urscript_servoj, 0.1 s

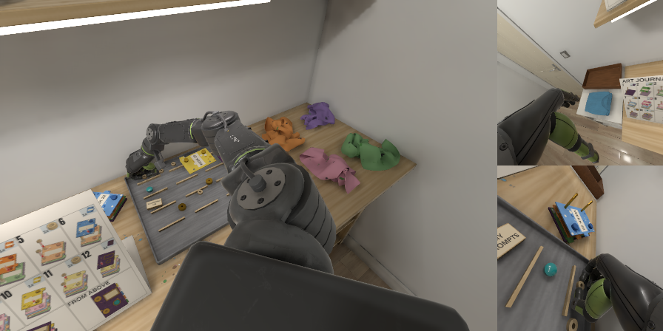R joints 59 56 -78 44 122 -39 -74, 566 -518 3, 12 -17 -98, 81 58 0, 5, tips 18 32 106, 18 61 108, 6 44 69, -10 40 61, -21 40 55. L joints 126 43 -82 87 89 -98 44, 497 221 524, 0 0 -100, -100 0 0, 96, tips 15 12 123, 21 -106 124, 4 -106 125, -13 -107 122, -28 -104 102. Torso joints 449. Base. Head -75 45. Camera 44 -80 621, 18 -69 -70, -97 -26 0
servoj([1.0227, 0.9856, -1.3617, 0.7762, 2.1213, -0.6784, -1.2938]) # right
rq_move(241) # right
set_thumb([0.018, 0.032, 0.106]) # right
set_index([0.018, 0.061, 0.108]) # right
set_middle([0.006, 0.044, 0.069]) # right
set_ring([-0.010, 0.040, 0.061]) # right
set_little([-0.021, 0.040, 0.055]) # right
servoj([2.2064, 0.7576, -1.4265, 1.5192, 1.5563, -1.7074, 0.7610]) # left
rq_move(0) # left
set_thumb([0.015, 0.012, 0.123]) # left
set_index([0.021, -0.106, 0.124]) # left
set_middle([0.004, -0.106, 0.125]) # left
set_ring([-0.013, -0.107, 0.122]) # left
set_little([-0.028, -0.104, 0.102]) # left
set_torso([0.449])
set_base([0.000, 0.000, 0.0000])
set_head([-1.3092, 0.7794])

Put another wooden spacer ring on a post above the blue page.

servoj([1.0351, 0.9993, -1.3684, 0.7999, 2.1073, -0.6803, -1.2706]) # right
rq_move(249) # right
set_thumb([0.018, 0.034, 0.105]) # right
set_index([0.018, 0.059, 0.107]) # right
set_middle([0.006, 0.044, 0.068]) # right
set_ring([-0.010, 0.041, 0.060]) # right
set_little([-0.021, 0.040, 0.054]) # right
set_base([0.000, 0.000, -0.0002])
